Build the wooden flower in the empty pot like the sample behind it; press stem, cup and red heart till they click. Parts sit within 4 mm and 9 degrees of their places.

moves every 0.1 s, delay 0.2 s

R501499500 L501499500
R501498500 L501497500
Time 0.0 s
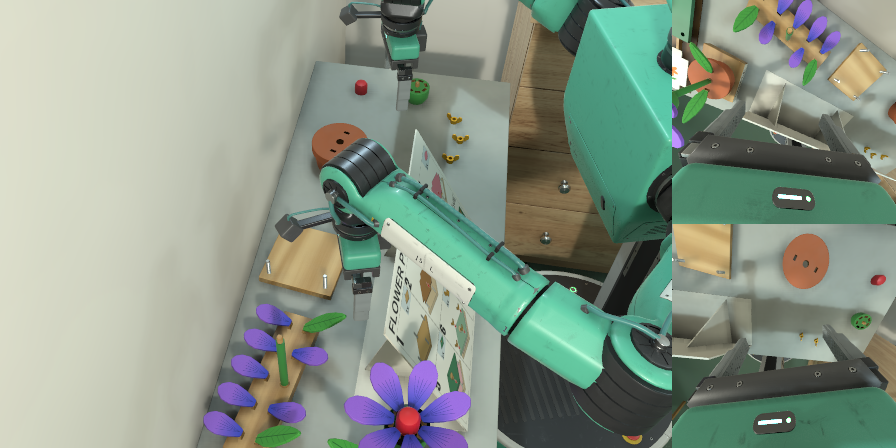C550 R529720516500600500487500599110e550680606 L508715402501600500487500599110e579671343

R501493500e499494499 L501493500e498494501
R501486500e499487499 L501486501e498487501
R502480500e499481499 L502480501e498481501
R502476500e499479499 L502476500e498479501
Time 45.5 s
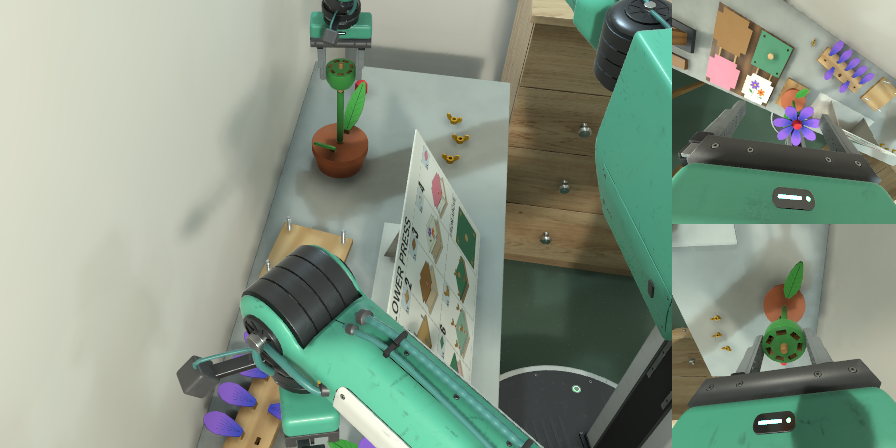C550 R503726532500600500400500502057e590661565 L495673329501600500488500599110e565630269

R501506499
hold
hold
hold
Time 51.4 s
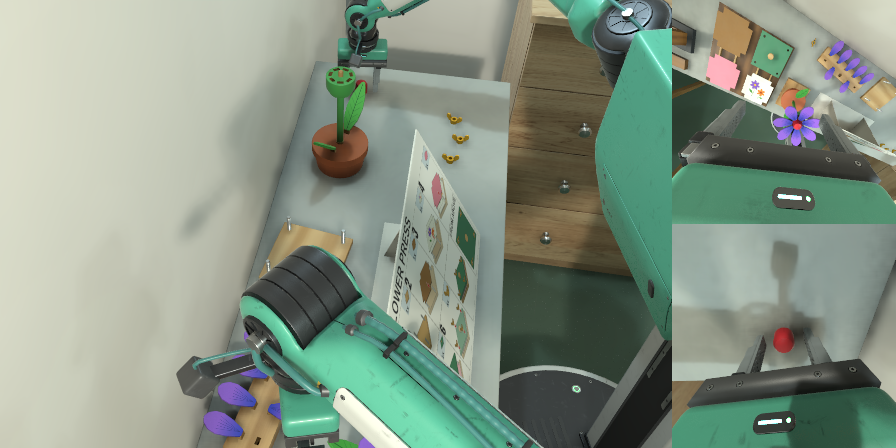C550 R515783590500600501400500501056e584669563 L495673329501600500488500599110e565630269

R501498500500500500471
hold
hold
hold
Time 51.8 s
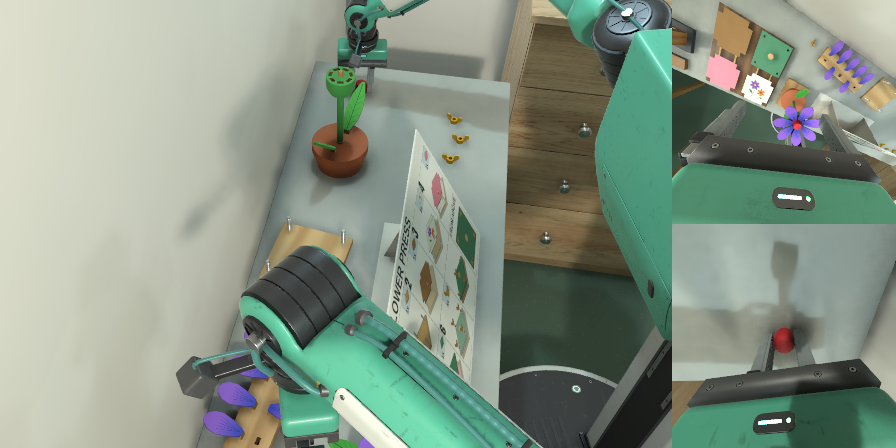C550 R515783590500600501400500501029e584669563 L494673329501600500488500599110e565630269

R501488498
R500475496
R499458488
R496448476
R494443466
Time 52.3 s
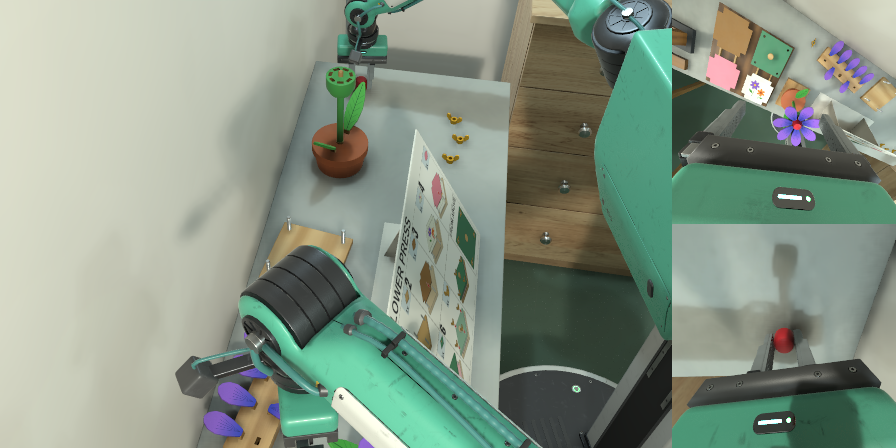C550 R515779589500600501400500501029e586667564 L494673329501600500488500599110e565630269

R492443460
R490444457
R490445456
R490445456
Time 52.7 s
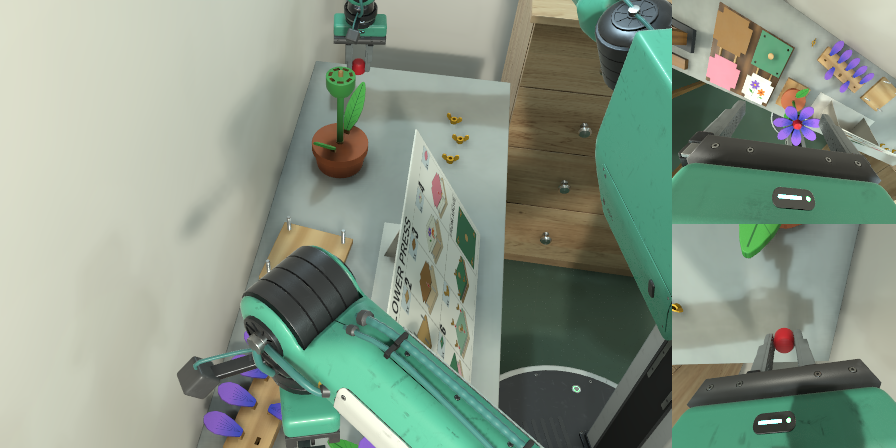C550 R512757577499600501400499501029e597660566 L495673329501600500488500599110e566630269

R490445455499500500500
R491448453
R491451450
R491458448499500499500
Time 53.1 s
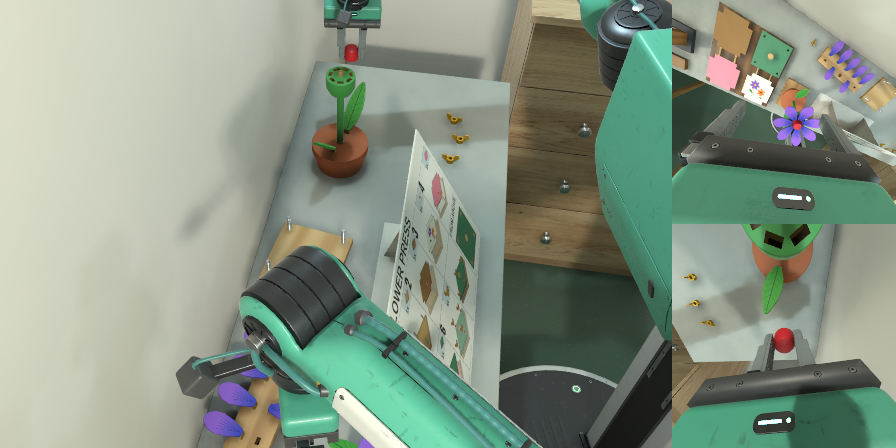C550 R508734560499600501400499501029e600658567 L494673329501600500488500599110e565630269

R492467448
R494483458
R497497470499499500500
R500506484
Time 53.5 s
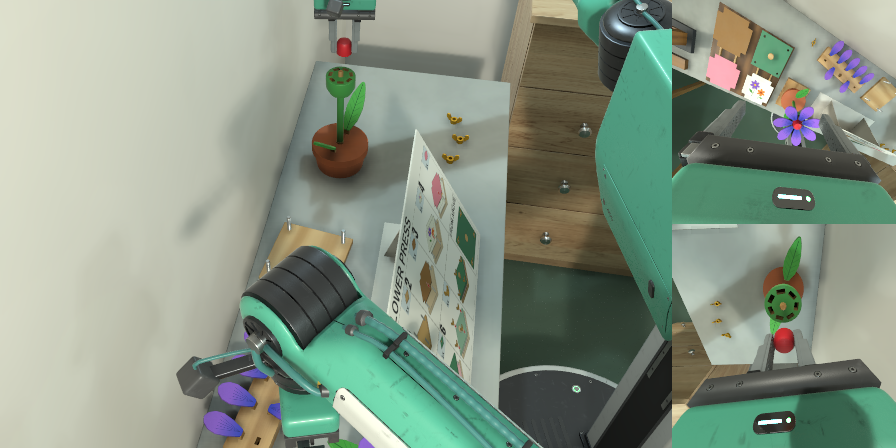C550 R504716539500600501400500502029e594659566 L494673329501600500488500599110e565630269

R501508494
R501505499
hold
hold
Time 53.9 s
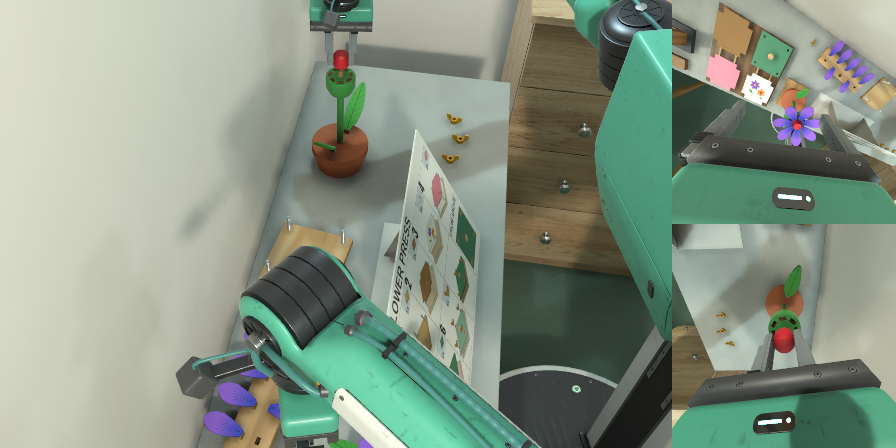C550 R503717531500600500400500501029e591660565 L494673329501600500488500599110e565630269

hold
R501503500
R501507501
R502511500
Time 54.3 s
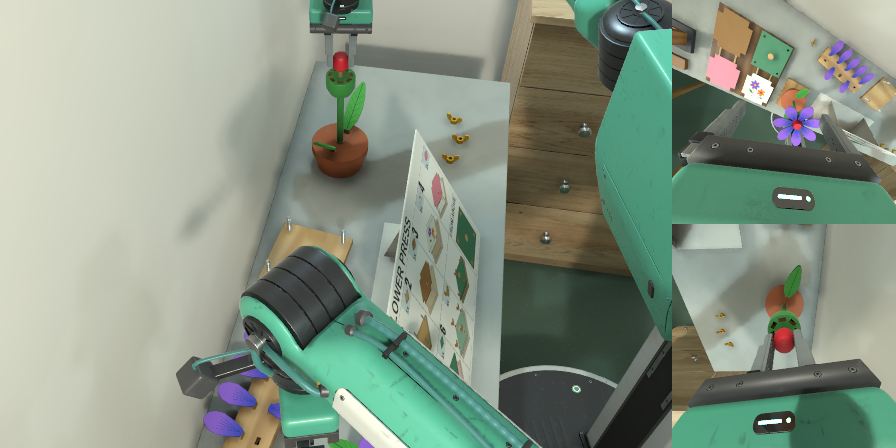C550 R503718531500600500400500501029e590660565 L494673329501600500488500599110e565630269

R502511500
R501507499
hold
hold
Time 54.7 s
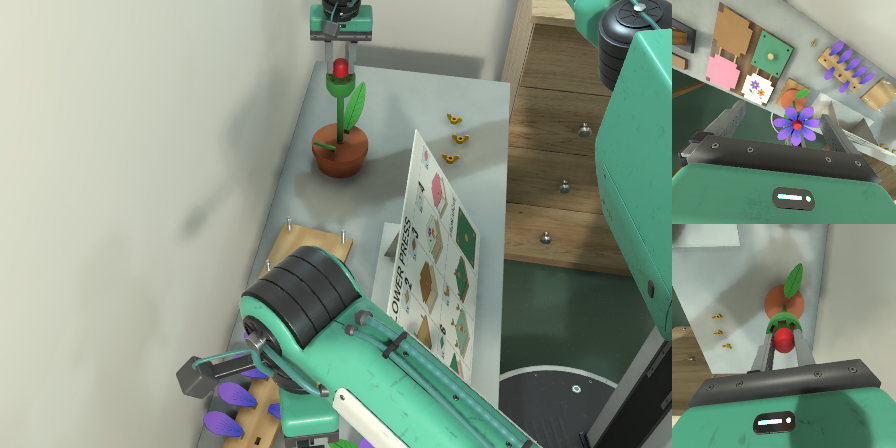C550 R503722531500600500400500501029e590661565 L494673329501600500488500599110e565630269

hold
R501507500
R501511500
R502511499
hold
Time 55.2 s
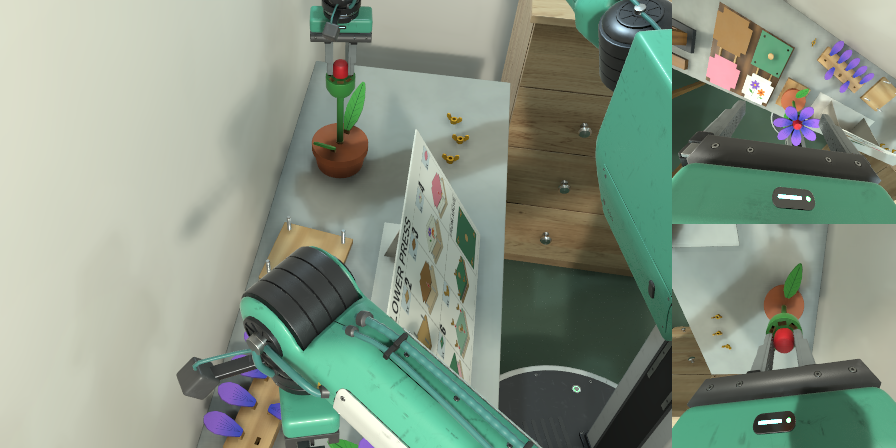C550 R503723531499600500400499501029e590661565 L495673329501600500488500599110e565630269

R501506500500500500500
hold
R501505500
R501502500
R501499500
R501498500
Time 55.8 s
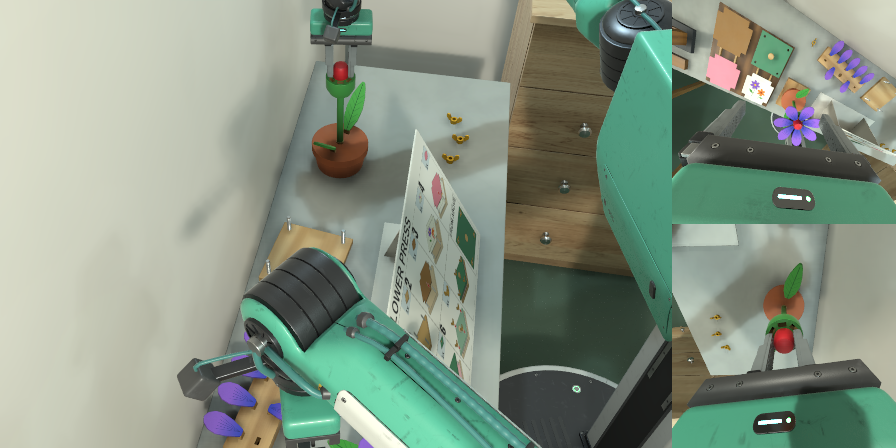C550 R503724531499600500400499501028e590661565 L495673328501600500488500599110e565630269

R501497499
R502496499
hold
hold
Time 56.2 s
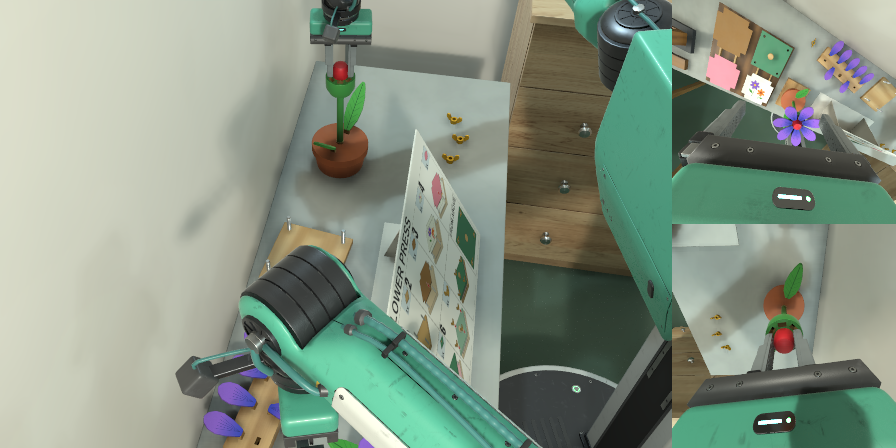C550 R503724531500600500400500501028e590661565 L494673329501600500488500599110e565630269

R501496499
R501496499500501500514
hold
hold
hold
